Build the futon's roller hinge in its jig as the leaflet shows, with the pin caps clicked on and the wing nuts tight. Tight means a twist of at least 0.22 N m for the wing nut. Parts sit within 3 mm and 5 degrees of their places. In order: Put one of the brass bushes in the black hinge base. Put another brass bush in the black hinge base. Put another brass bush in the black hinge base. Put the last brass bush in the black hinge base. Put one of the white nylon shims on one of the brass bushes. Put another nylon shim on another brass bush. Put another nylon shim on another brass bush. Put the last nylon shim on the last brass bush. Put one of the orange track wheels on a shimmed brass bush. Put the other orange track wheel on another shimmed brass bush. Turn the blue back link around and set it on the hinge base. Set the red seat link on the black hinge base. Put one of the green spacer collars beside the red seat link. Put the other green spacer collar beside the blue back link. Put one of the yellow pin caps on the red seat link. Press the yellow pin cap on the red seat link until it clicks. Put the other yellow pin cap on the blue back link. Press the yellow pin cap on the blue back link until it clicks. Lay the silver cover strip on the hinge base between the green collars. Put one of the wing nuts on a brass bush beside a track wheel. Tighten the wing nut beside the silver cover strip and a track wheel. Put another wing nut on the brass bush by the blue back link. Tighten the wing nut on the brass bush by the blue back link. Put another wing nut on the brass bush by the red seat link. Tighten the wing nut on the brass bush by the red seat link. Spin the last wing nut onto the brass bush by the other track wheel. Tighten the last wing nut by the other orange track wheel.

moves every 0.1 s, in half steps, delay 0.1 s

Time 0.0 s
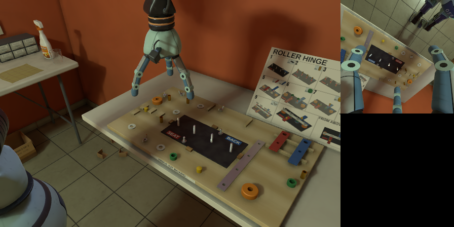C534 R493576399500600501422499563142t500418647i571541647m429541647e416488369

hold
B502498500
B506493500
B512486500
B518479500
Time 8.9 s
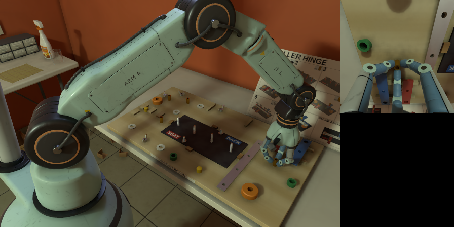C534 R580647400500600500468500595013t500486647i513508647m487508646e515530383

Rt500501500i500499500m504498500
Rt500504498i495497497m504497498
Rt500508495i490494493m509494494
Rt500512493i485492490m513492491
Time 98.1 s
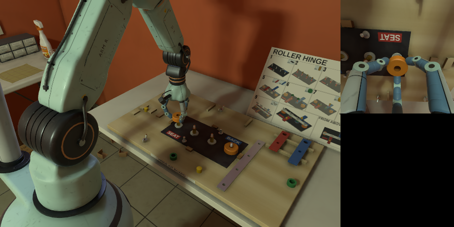C534 R501640454500600500463500593041t500472646i525514646m475514646e474509408

hold
R500502500
R500504500
R500506500
R500506500
R500508500
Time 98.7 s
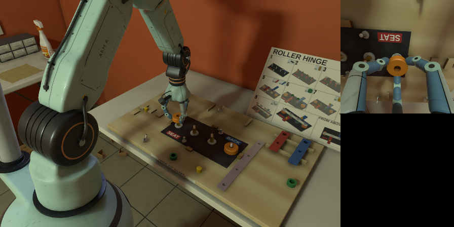C534 R501641454500600500463500593041t500472646i525514646m475514646e474509409

R500510500
R500512500
R500510500
R500510500
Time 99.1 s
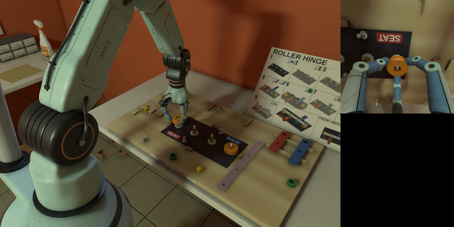C534 R501644454500600500463500593041t500472646i525514646m475514646e475511410

R500510500
R500512500
R500510500
R500510500
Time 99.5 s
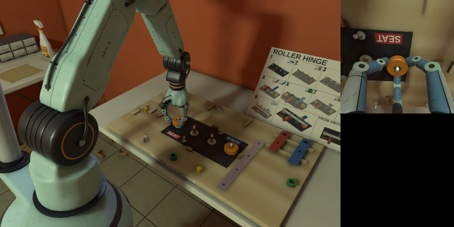C534 R501646454500600500463500593041t500472646i525514646m475514646e476512411

R500508500
hold
hold
Rt500510497i488494496m512492496
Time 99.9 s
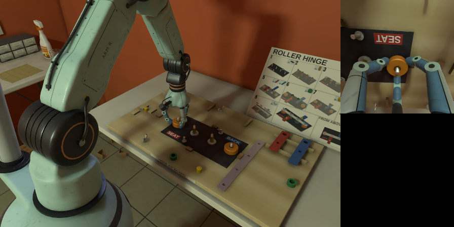C534 R501647454500600500463500593041t500472646i525514646m475514646e476513412

R500498500t500503499i496498499m504497499
Rt500499500i501500500m499500500
R500498500t500497500i503501500m498501500
R500496500t500495500i504502500m496502500
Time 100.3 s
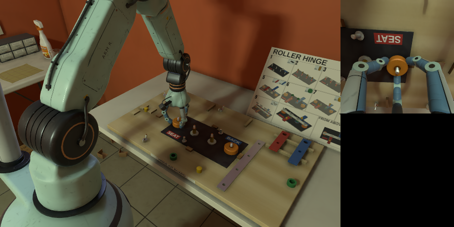C534 R501647454500600500463500593044t500470647i526515646m474515647e476513412

R500494500t500494500i505503500m495503500
R500480500i503502500
R505462497t500498500
R529450488
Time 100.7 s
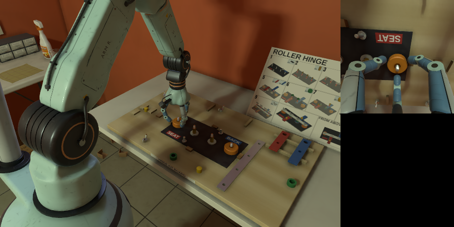C534 R502642454500600500463500593056t500464647i531517646m469518647e475510409

R558450475500498500500
R585464466498494500500
R598480461498490500500
R602492460498486500500
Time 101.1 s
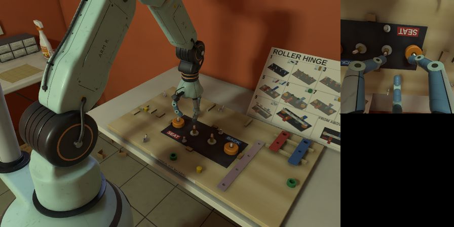C534 R515634449500600500460500592056t500464647i531517646m469518647e478507404

R602496460498484500500
R605498458498484498500
R605500458498484498500
R602502460498484498500
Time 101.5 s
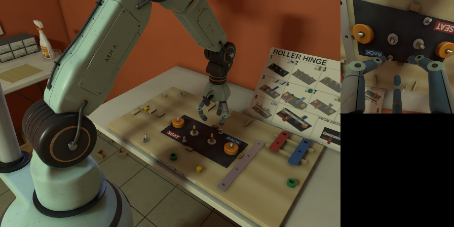C534 R538633440500600499450501586056t500464647i531517646m469518647e488511400

R602500460498484498500
R600500460498486498500
R600500460498486498500
R602502460498484498500
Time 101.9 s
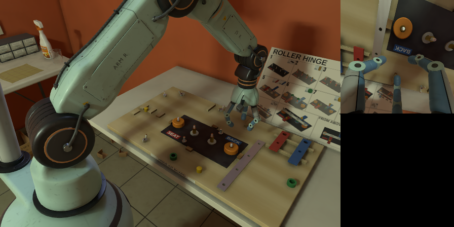C534 R560633431501600498440502580056t500464647i531517646m469518647e499518397

R605502458498484498500
R602502460498484498500
R600504460498484498500
R598512461498486498500
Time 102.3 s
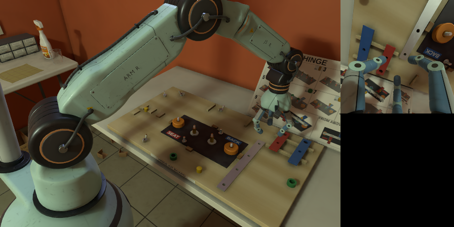C534 R583634423502600498430503572056t500464647i531517646m469518647e510529393

R591520464498490498500
R573530472498494498500
R553536478498496498500
R527532489500498498500
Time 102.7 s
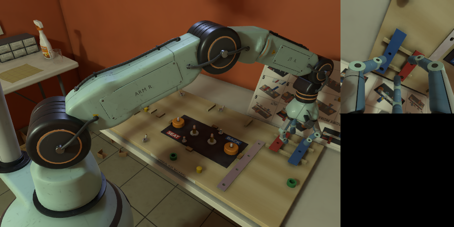C534 R601639416502600497425504566056t500464647i531517646m469518647e521547389

R511526496
R502514500
hold
hold
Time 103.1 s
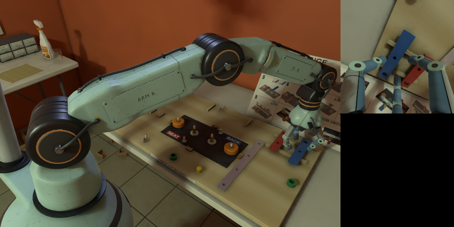C534 R603643415503600497425504566056t500464647i531517646m469518647e524554388

Rt500497500i496498501m505497500
R500500500m504498501
Rt500497500m504498501
Ri495497500m505497500
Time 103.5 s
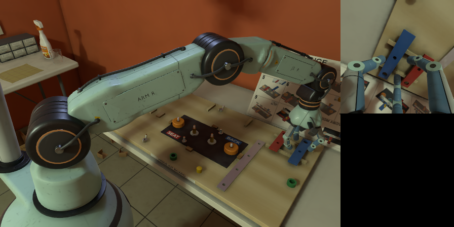C534 R603643415503600497425504566053t500462647i528516647m472516647e523554388

Ri495497500m506497500
Ri495497500m506497499
Ri495497499m505497499
hold
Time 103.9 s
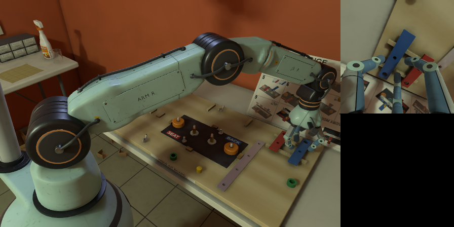C534 R603643415503600497425504566045t500461647i523513647m477513647e524554388

hold
R500508500
R500516500i499500500
R502520500
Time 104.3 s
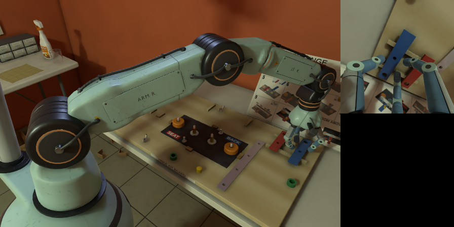C534 R603645415503600497425504566041t500461647i520512646m480512647e524554388

R502520500
R500516500
R500510500
hold
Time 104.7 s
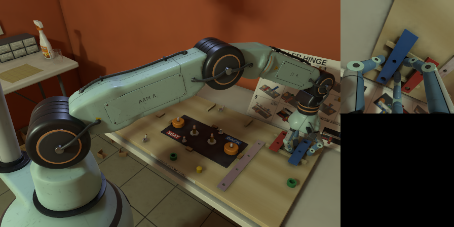C534 R603648415503600497425504566041t500461647i520512646m480512647e524557389

hold
R500500500
hold
Rt500509500
Rt500506502
Rt500506501
Rt500506501
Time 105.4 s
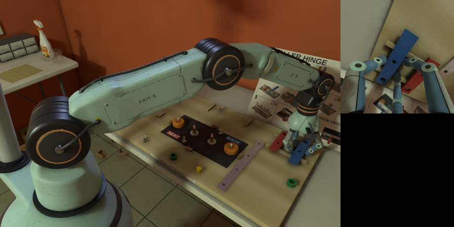C534 R603649415503600497425504566038t500466647i520512646m480512647e524557389

Rt500507501
hold
Rt500508500m501499500
Rt500509499i501498501m501497500
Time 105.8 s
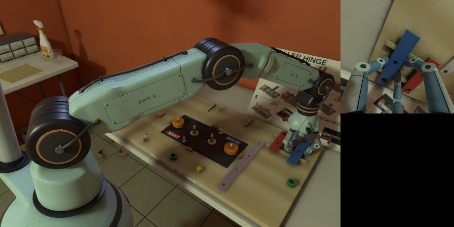C534 R603649415503600497425504566036t500470650i519513646m480513647e524557389

Ri501496501m502496500
Ri501494500m502493499
Ri501492499m502492498
Ri500491498m502490497
hold
